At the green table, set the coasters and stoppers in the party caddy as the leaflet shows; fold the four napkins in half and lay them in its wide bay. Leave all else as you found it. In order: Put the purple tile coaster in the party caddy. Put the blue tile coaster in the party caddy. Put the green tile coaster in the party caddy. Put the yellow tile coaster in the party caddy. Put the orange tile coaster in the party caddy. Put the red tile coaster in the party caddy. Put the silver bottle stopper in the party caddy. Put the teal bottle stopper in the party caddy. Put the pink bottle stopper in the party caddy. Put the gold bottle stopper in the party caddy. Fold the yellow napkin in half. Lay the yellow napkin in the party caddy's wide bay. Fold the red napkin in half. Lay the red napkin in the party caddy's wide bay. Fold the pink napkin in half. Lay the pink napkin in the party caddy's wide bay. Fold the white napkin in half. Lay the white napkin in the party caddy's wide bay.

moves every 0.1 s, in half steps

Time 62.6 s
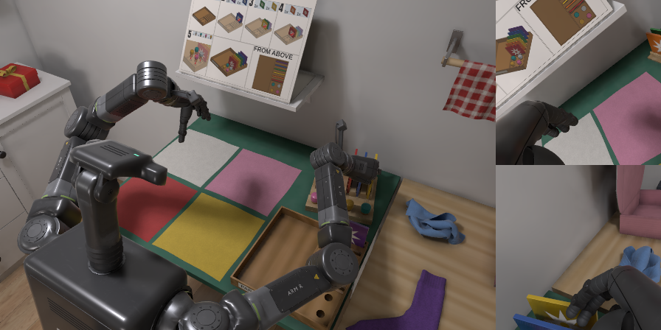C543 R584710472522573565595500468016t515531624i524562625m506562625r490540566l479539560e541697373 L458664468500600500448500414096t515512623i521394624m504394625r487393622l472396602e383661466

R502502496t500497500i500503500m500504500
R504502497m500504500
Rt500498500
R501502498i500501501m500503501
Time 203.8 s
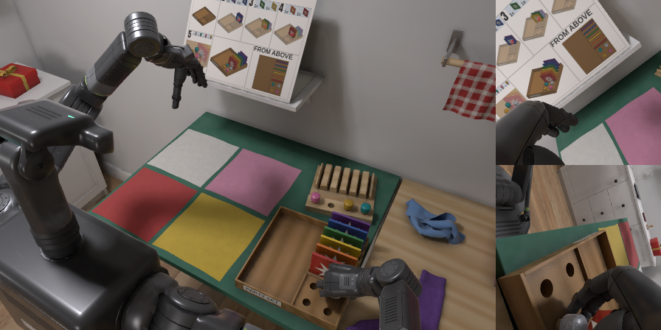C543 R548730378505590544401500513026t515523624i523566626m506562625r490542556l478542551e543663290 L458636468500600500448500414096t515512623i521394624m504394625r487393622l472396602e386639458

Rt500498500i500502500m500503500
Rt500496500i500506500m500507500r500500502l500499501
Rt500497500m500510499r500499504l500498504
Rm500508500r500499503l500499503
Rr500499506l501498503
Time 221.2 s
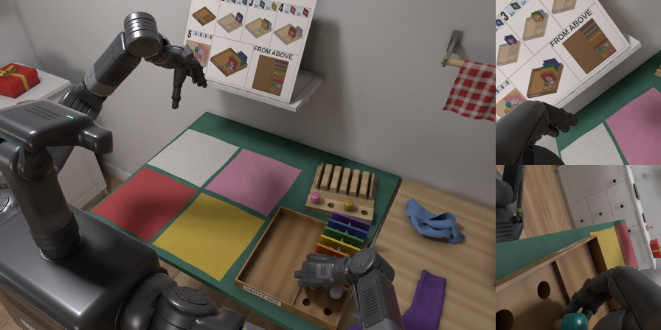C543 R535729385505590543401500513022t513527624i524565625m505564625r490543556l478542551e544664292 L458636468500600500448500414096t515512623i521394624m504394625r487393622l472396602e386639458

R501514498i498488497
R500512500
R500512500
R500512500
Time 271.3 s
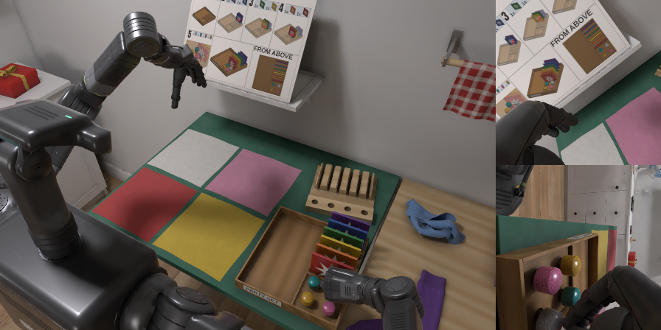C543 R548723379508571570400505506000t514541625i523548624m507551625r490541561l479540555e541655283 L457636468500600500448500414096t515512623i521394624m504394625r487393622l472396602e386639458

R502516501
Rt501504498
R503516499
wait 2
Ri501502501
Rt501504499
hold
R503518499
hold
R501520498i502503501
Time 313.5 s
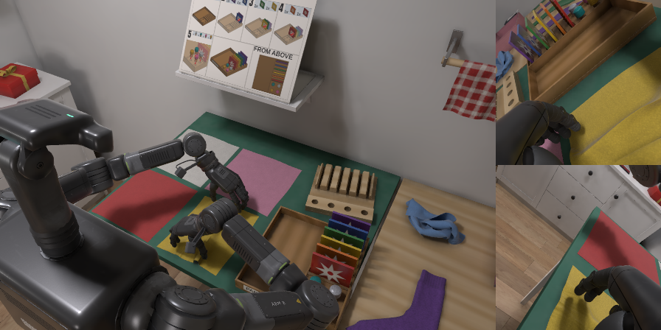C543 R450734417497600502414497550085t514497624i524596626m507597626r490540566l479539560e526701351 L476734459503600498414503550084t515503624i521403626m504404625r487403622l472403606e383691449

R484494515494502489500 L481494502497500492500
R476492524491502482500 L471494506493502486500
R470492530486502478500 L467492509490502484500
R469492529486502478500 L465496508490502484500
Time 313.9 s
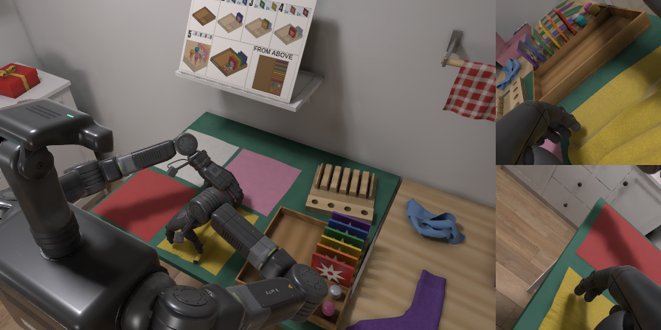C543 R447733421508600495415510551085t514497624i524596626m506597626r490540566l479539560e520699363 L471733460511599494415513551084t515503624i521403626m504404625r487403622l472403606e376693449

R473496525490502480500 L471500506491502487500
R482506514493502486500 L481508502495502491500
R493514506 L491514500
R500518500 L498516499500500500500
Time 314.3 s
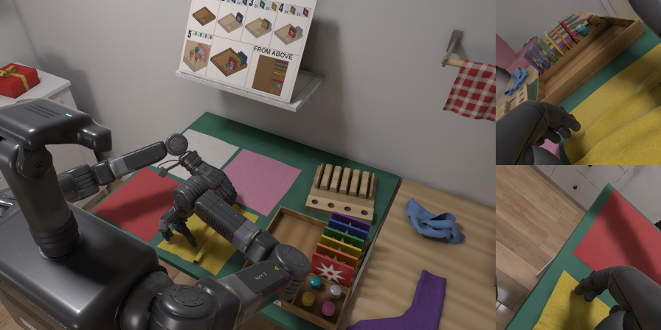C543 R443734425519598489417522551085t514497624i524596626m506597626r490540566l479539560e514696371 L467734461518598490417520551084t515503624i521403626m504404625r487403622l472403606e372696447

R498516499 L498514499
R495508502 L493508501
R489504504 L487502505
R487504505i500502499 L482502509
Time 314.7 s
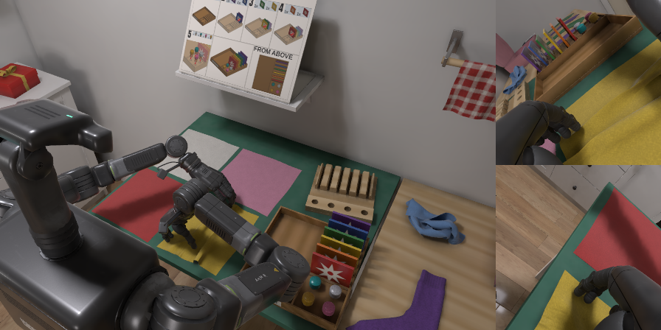C543 R442736425518598490417521551082t514497624i524593626m506594625r490540566l479539560e513697371 L466736462518598490416520551082t515501625i521403626m504404625r487403622l472403606e371696447

R486504507m500504500 L481502511e488494503
R485502508i500506499m500505500 L481502511t500504499e487494505
R486500507i500507499m500507500 L482498509t500506499e488496503
R489490504i500507499m500508500 L486490507e490496502
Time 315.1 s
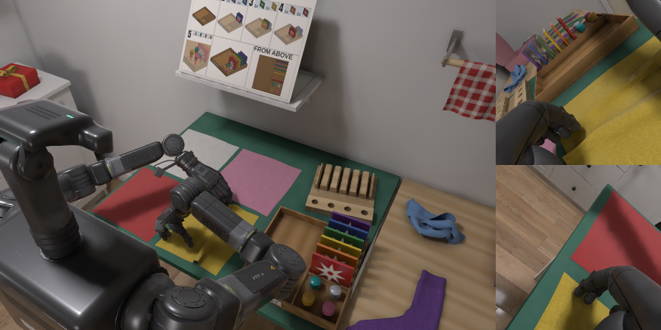C543 R440736427518598490417521551082t514497624i524594626m506593625r490540566l479539560e511698373 L463736464517598490416520551081t515500625i521403626m504404625r487403622l472403606e369696448

R495480502i500506499 L490478502t500506499e492492503
R498474499i500501500 L496472498t500501500e496490505
R499476497i500498500m500498500 L499474497t500499500
R499484497i500497501m500497500 L501484498
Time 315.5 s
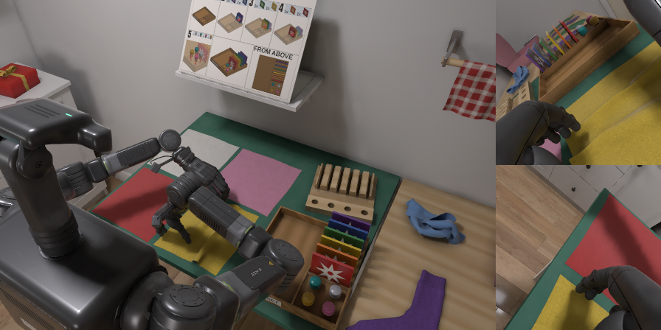C543 R439732427518598489417521551088t514497624i524599625m506600625r490540566l479539560e511696375 L461732465517598490416520551086t515505624i521403626m504404625r487403622l472403606e367694448

R501492498 Lt500498500
hold
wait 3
L502498496
R502498496
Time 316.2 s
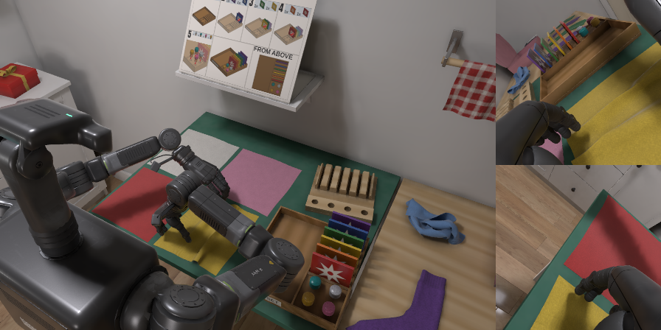C543 R439731428518598489417521551086t514497624i524597626m506597625r490540566l479539560e511695375 L462731465517598490416520551084t515503624i521403626m504404625r487403622l472403606e367694449

L502498496
hold
hold
hold
R514498489504500506500 L514496489503500504500
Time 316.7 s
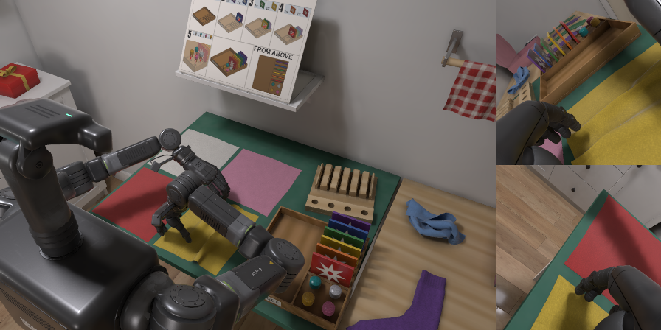C543 R439731427518598489417521551086t514497624i524597626m506597625r490540566l479539560e511695375 L462731464517598490416520551084t515503624i521403626m504404625r487403622l472403606e368694449

R532496480507500512500 L530496479507500510500
R551496471509500518500 L548494469510500516500
R558496465512500521500 L556494466513500519500
R564498464514500522500 L560494462514500522500
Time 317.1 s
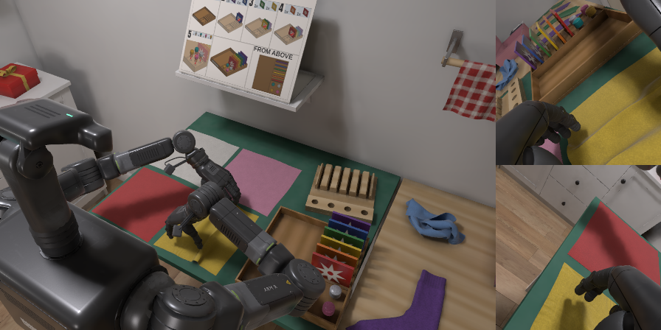C543 R449731422505600497415506552086t514497624i524597626m506597625r490540566l479539560e521698363 L471731459506600497415506552084t515503624i521403626m504404625r487403622l472403606e376692450

R564500464514498522500 L560496462514500522500
R563500465513498524500 L557498463512500521500
R555502468512500521500 L551500467511500519500
R537510478508500515500 L533508476507500512500
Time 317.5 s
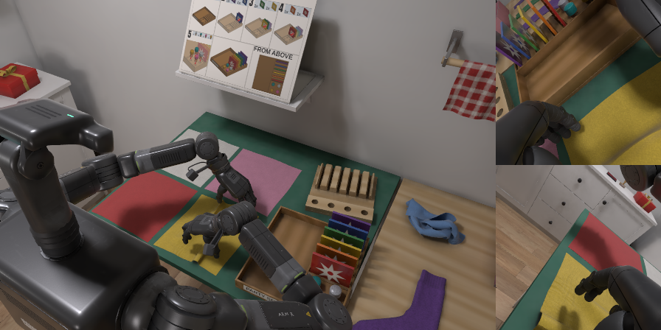C543 R461731416489599507415488551086t514497624i524597626m506597625r490540566l479539560e531700342 L482731452491599505415489552084t515503624i521403626m504404625r487403622l472403606e391687449

R516518490504500506500 L515516487
R501524498 L501522498502500501500
R497524501 L497524501
R498518499 L498518499
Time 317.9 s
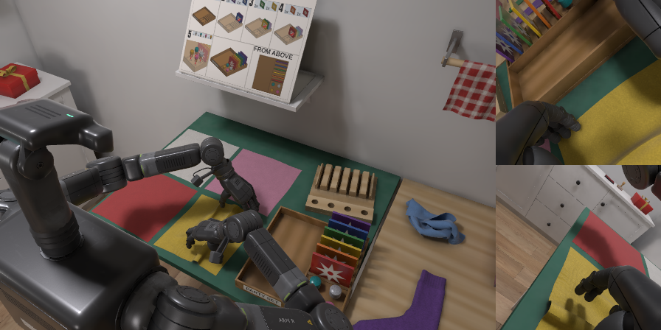C543 R462736415488599507415486551086t514497624i524597626m506597625r490540566l479539560e531701337 L483736452490599506415488552084t515503624i521403626m504404625r487403622l472403606e394688448

R502512496 L502512496
R505506494 L504506495
R509506491t501500500 L508502493
R513506491t501498500 L512502493m500497500e512494499
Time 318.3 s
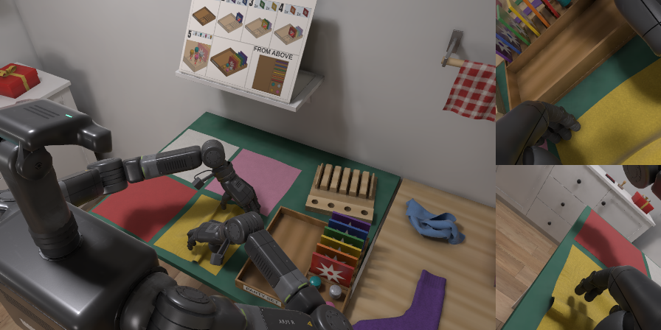C543 R463737414488599507415486551081t514501625i524597626m506597625r490540566l479539560e532701336 L484737451490599506415488552082t515503624i521404626m504407625r487403622l472403606e395689447

R517506488 L516500490
R519506487t501493499 L517500488m500494500
R520506485t501490499 L518500486
R520506485t501488498 L517500488m500494500
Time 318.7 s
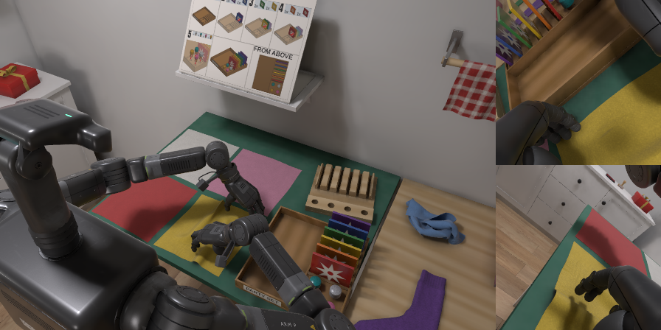C543 R466736412488599507415486551078t515504626i524597626m506597625r490540566l479539560e533700334 L488737449490599506415488552083t515503624i521404626m504406625r487403622l472403606e398688447

R518506486t501486498 L515500487m501494500
R517506488t502486497 L514500489i500499499m501493500
R517506488t502486497 L513500491
R513502491t501487497 L511496492
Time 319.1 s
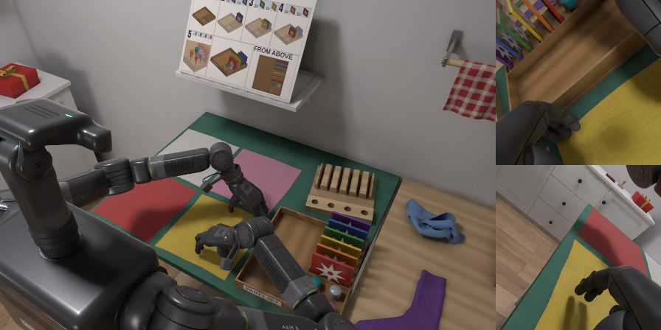C543 R469737411488599507415486551085t516497624i524597626m506597625r490540566l479539560e534699331 L491737447490599506415488552084t515503624i521403625m505404625r487403622l472403606e401688446

R508496493t501489498 L505490494m499493500
R502484496 L499480497
R494474499t500504501i500499500m500498500 L495472502t500499500i500502500m499502500r500501500l500501500
R480474506499500497500t499511502 L484476510497500496500t500495501i500505501m500502501r500505500l500504502
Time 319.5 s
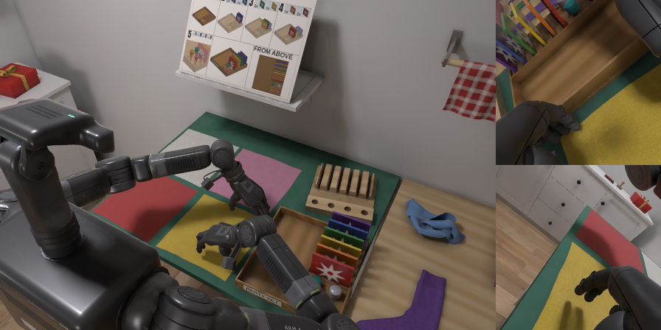C543 R469734410488599507415486551091t516490623i524596626m506596625r490540566l479539560e535698330 L491733447490599506415488552085t515502624i521404625m504400625r487404622l472404606e401687446

R464484510497500496500t499522503i500494501m500493500r500501498l500501498 L474486519494500493500t500488501i500508501m500504500
R451494515496502494500t499507501i500497500m500497500r499500500l500501500 L462496529493500490500t500498500i500502500m500504500r500502500l500501500
R446500517495502491500t500508501i500497500m500496500l500500499 L461498532494502489500t500499500i500502500m500505500r500502500l500502501
R446500517495502491500t501518499i499491500m500490499r500500498l500500498 L461500532494502489500m500505500
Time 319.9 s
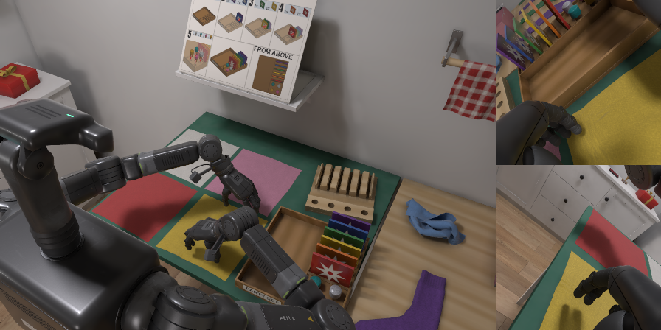C543 R460733413493600504415492552072t515505625i524592626m506591625r490540565l478539559e532700339 L484732453497600502415496553075t515497625i521409625m504405625r487408622l472406607e393689448

R448500516496502494500t500501499i500499499m500497500r500500501l500500501 L461502530493502490500t500499500i500502500m500505500r500503500l500502501
R456500513498502495500i500499499 L468502525493500490500m500505500
R465502508498500495500r500500502 L474502519494500493500t500493500i500504500m500501500
R482500505 L485498508t501483499i500510500m500504500
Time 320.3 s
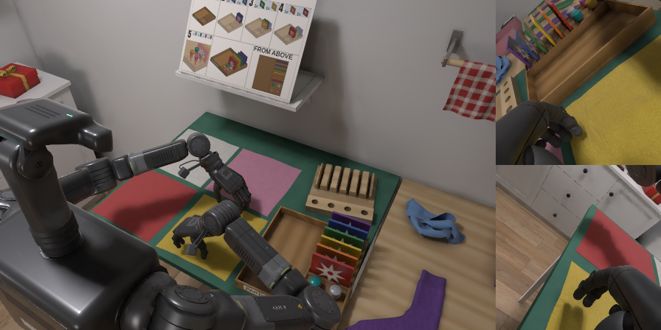C543 R452733416497600502415496553069t515505624i523589625m506589625r490540566l478539560e527702348 L478733458503600498415504553067t515493625i521412625m504409625r487410622l472408608e386691449

R494498499 L495498502t500499500i500502500m500501500
Lt500506500i500496500m500501500
Li500494500
hold
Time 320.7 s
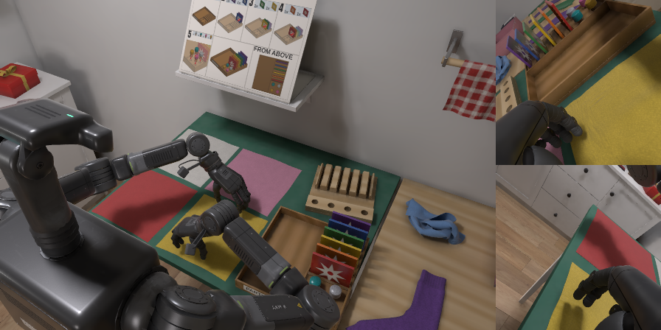C543 R452733416497600502415496553070t515504624i523589625m506589625r490540566l478539560e526702349 L478733458503600498415504553068t515495625i521411625m504411625r487410622l472408608e386691449

R498500499t500502500i500498500m500499500 Lt500499500i500501500r500502500l500502501
R501504498 L499502497t500491500i500505500m500502500
R504508497 L502508496t500501500i500501500m500501500
R508514497m500499500 L503516495t500491500i500505500m500504500
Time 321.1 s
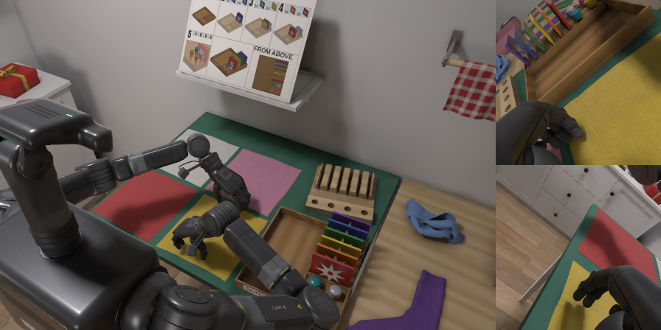C543 R452735416497600502415496553067t515506624i523587625m506588625r490540566l478539560e526702348 L478734458503600498415504553064t515492625i521414625m504412625r487412622l472410609e386691449

R508518497 L504518495501500498500t500503500i500498500m500501500
R506518496499500502500 L502518496
R501514498 L501514498
R500512500 L499510497i500499500
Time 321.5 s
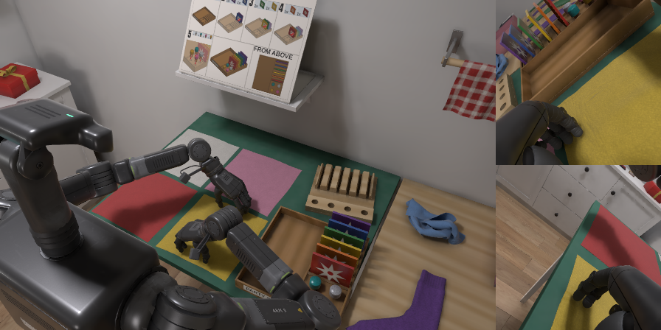C543 R453738415496600502415496553067t515505624i523587625m506587625r490540566l478539560e526703346 L479738457504600498415504553065t515493625i521413625m504413625r487412622l472410609e386693448

R501510498 L499510497
R501512498 L498512499t500501499
R501514498
Rt500501501
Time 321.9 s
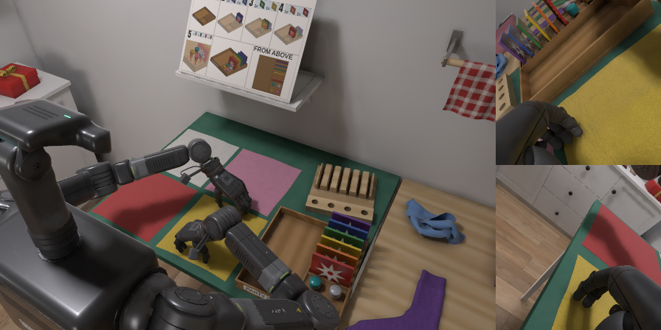C543 R453738415497600502415497553067t515505624i523587625m506587625r490540566l478539560e526703346 L479738457503600499415503553066t515494624i521412625m504413625r487412622l472410609e387693447

hold
hold
L498510499t501500501
Rt500502500i500499500m500499500 Lt501499501i500502500m500501500r500502500l500501500
Rt500508500i500495500m500496499r500500499l501500499 Lt501498501
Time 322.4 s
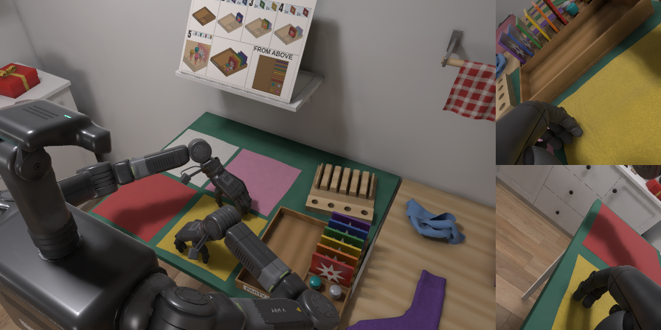C543 R453738415498600501415497553066t515506624i523587625m506587625r490540566l478539560e526703347 L479738457503600499415503553065t515494624i521413625m504413625r488413622l472411609e387693447

Rt501518499i500491500m500491499r500500497l501500497 Lt500496500i500504500m500503500r500503500l500503500
Rt502532496i499484499m500485498 L497510501496500498500t501491500m500502500r500505500l500505500
Rt502534495i499485499m500486498r500500497l501500497 Lt501480499i500508500m500504500r500505500l500505500
Rt500503500i501504500m500504501r500500502l500500502 Lt502465495i499515499m500508499r500504500l500504500
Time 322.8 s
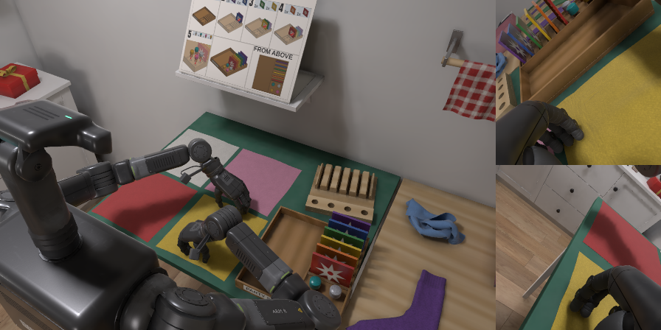C543 R454738415498600501415498553041t515515624i522570624m506572623r490540563l479539557e526703346 L479738457503600499415503553058t515492624i521420625m504417625r488418622l472417609e387693448

Rt500502500i501508501m500507502r500500502l500500502 Lt503463493i499515498m500509498r500503500l500503500
Lt503461490i500516497m500511498r500506500l500505500
R498512499502500505500t500504500i501500500m500499500r500500501l500500501 L501508498497500496500t502482495m500511499r500511500l500510500
Rt500506501i500498500 Lt499501502i500505500m500507500r500511500l500511500
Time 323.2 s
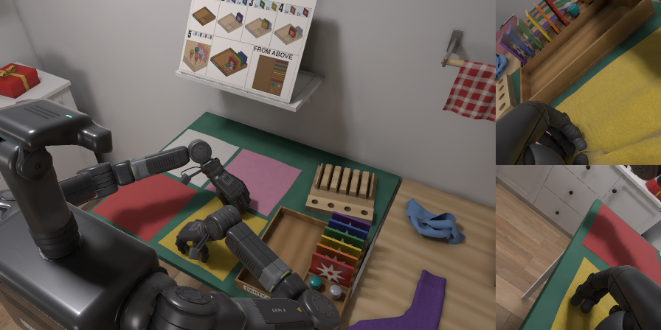C543 R453738415497600501415497553052t515511624i524579625m506579625r490540566l479539559e526703347 L480739457505600498415505553006t517454617i521434623m504430623r488427622l472425609e387694447

Rt499507500i500497500m500497500 Lt499509505i500502500m500503501
R498514499503498504500t500515499i499494499m500495499r500500499 L495506502500500500500t499515505i500498501m500498501r500501500l500501500
Rt502531494i499487498m500488497r500500497l500500498 L495506502t499518504i500495501m500496501r500496500l500496500
R498514499502500505500t504545486i498481495m499481494l501500497 L495506502498500499500t499518503i500492501m500495501r500494500l500494500
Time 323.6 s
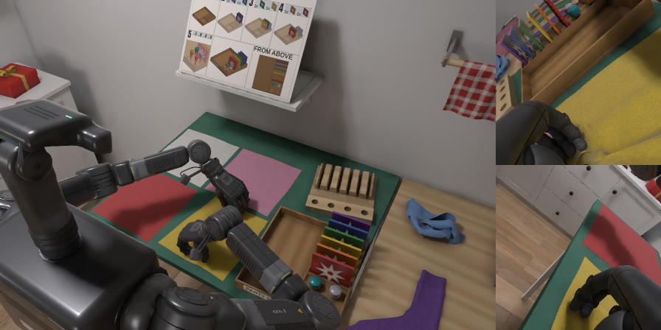C543 R454738415497600502415497553038t516516624i523568624m506569623r490540564l478539558e526703346 L480739457505600498415506553020t516465621i521432624m504429624r488429622l472427609e386694447

Rt503541489i499486497m499486496r500500497 Lt499517503i500494501m500497501r500497500l500497500
Rt499493502i501508502m500507503r500500502l500500502 Lt499517503
Rt498473508i502513504m501513505r500500502l500500502 Lt498519503
R498504499502500501500t498470507i502515504m501512504 Lt498520503
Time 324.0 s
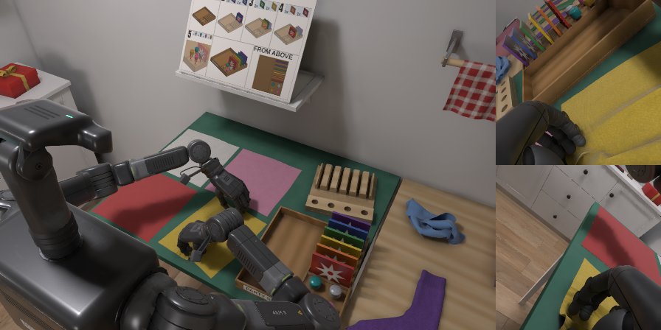C543 R453739415494600503415493553019t516536621i523569625m506571625r490540565l479539559e526704345 L480738457506600497415507553028t516471622i521427625m504427625r488427622l472425609e386694447

Rt498474504i501512502m501506502r500500502l500500501 Lt498521503
Rt498473504i501506501m500501501 Lt498521503
Rt498473503i500498500m500499500 Lt498521502
Rt499472503i500495500 Lt499520501
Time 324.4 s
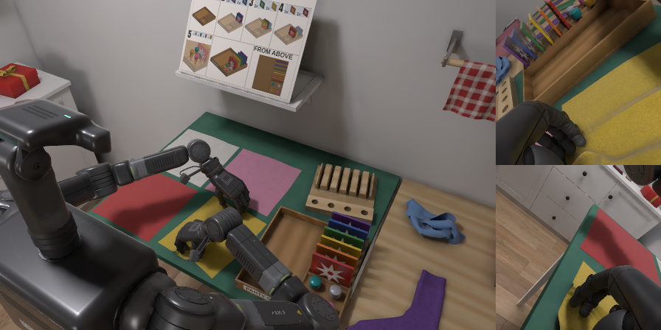C543 R452738416494600504415493553031t515528623i524576626m506573626r490540566l478539560e526704345 L480738457506600497415507553035t515477624i521427625m504427625r488427622l472425609e386694447

Rt499473501 Lt499519501
Rt499472501
Rt499473501 Lt500507501r500503500l500502500
Rt499474501 Lt501494499i500504499m500502499r500505500l500505500
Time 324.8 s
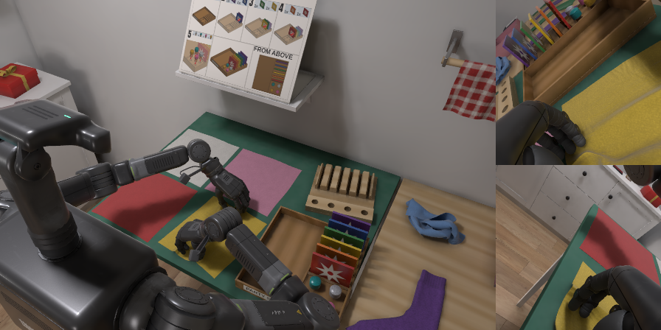C543 R452738416494600504415493553035t515523624i524572626m506573626r490540566l478539560e526704345 L480738457506600497415506553037t515479624i521427625m504427625r488428622l472426609e386694447

Lt501485497i500508499m500504499
R509516495497500496500t499475500 L496512500501500503500t501483496i500509499m500505499r500503500
R511516496495500496500t500488501i499498500m500498500 L502510496501500503500t501483496i500508499m500505499r500502500l500502500
Rt500499500i499496499m500497499r500500499 L505510494501500503500t501486497i500506499m500505500r500503500l500503500
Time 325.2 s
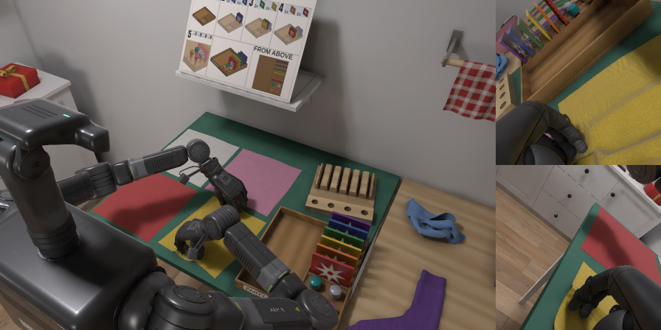C543 R451738416496600503415495552036t515521625i524572626m506573625r490540566l478539560e526704347 L478739458504600498415505553015t516465621i521436624m504432624r488432622l472430609e386694447

Rt501511498i499492498m500494498r500500498l501500498 Lt501494499m500504500r500505500l500505500
Rt501523493i499486496m499488496r500500497l501500497 Lt500502502i500500501r500505500l500505500
Rt502525492i499486496m499487496r500500497 Lt500504502m500501501r500504500l501505500
Rt499493502i501503502m500500502r500500502l500500502 L496504500498500499500t499505502r500503500
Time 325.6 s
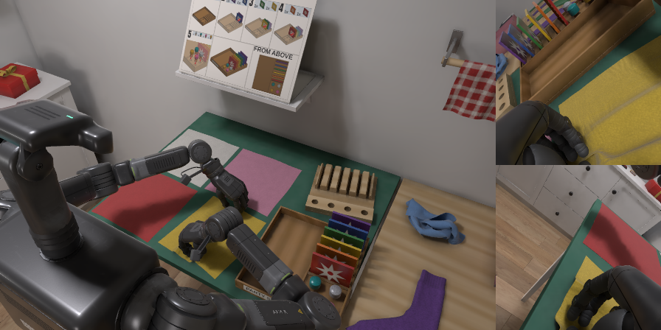C543 R453739415496600502415496553000t517543619i523558622m506559621r490540563l479539557e526703346 L480739457504600498415504553006t516460621i521441623m504437624r488438622l472437609e387694447

Rt500500501i500501501m500500501r500501501l500500501 Lt499503501m500500501r500503500l500503500
R501504498502500501500t498488505i501507503m501504503r500501502l500500502 L496506500t500500501i500500501m500502500
Rt499500501i500502501m500498500 Lt500497500i500502500m500503500
Rt501514495i499494499m500491497r500500498l500500498 L497506501500500500500t501489496i500506498m500505499r500501500l500501500
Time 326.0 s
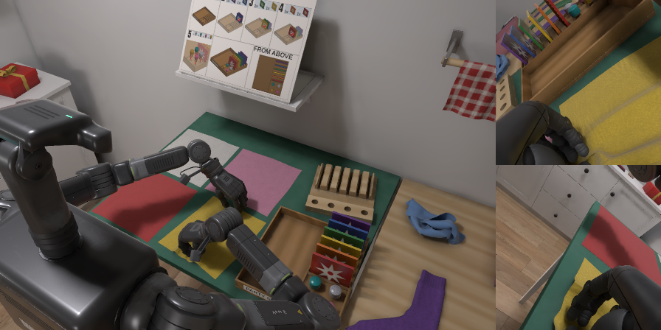C543 R453739415495600503415494553004t517540621i523559623m506561624r490541565l479539559e526704345 L479739457505600498415505553005t516460622i521441624m504438624r488441622l472439609e386694447

R501508498500500500500t502523489i498488496m499486494 Lt501488496i500507498m500505499r500502500l500502500
Rt501517492i499490497m500490496r500500497l501500497 Lt500495499i500505499r500503500
Rt498482506i502506502m501509504r500500502l500500502 Lt500500501i500503499m500502500l500502500
Rt498481507i502507503m501510505l500500502 Lt500503501i500503500r500502500l500502500
